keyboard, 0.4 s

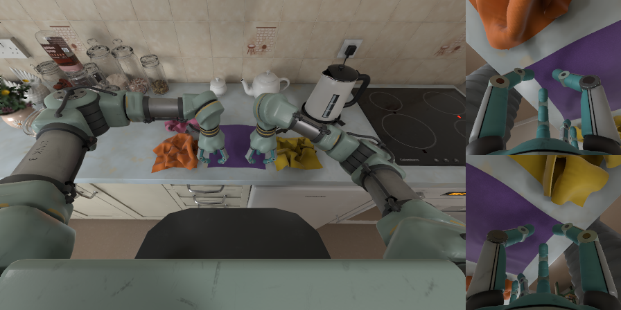R 101 544 364, 0 100 0, -2 0 -100, 35, tips 0 -25 147, 22 13 146, -22 13 146. L -71 545 366, 0 100 0, 2 0 100, 35, tips 0 26 146, 22 -13 147, -22 -13 147. Base. Head 0 55. Camera 1490, 0 82 57, 100 0 0

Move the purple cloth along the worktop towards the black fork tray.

R> f2 L> f1
